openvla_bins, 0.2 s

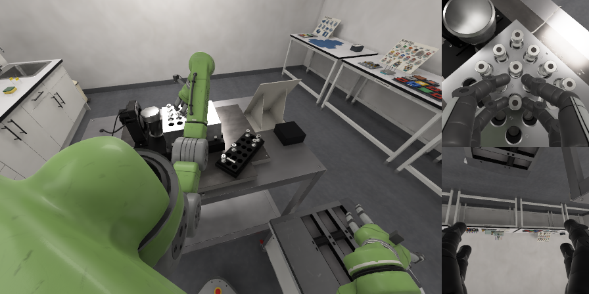R 439 238 468, 69 8 72, -53 -61 59, 126, tips 18 -74 147, 18 74 147, -18 74 147, -18 -74 147. L -172 -173 781, -43 42 80, 51 -62 60, 13, tips 18 15 146, 18 -15 146, -18 -15 147, -18 16 147. Base. Head 42 46. Camera 1680, 0 -69 -72

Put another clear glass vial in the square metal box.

128 128 128 128 128 128 255 128 128 128 128 128 128 128 128 128 128 128 128 128 128 128 128 128 128 28 128 128 128 128 128 128 128 129 128 128 127 128 128 128 128 128 128
